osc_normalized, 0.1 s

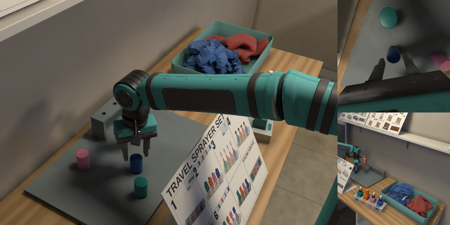R 591 94 85, 0 0 -100, 50 86 0, 49. Base. Camera 78 595 824, 48 -61 -63, -75 -65 5

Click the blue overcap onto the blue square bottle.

[0.001, -0.001, -0.033, 0.000, 0.000, 0.000, 0.12, 0.000, 0.000, 0.000]
